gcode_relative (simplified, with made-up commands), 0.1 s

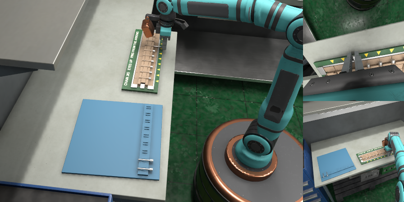R 516 -344 30, 0 0 -100, 14 99 0, 9. Camera 684 813 896, -7 -68 -73, -100 6 5

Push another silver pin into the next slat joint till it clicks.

G91 G1 X6.9 Y-1.0 Z0.0 A0.0 B0.0 C0.0 S0.3
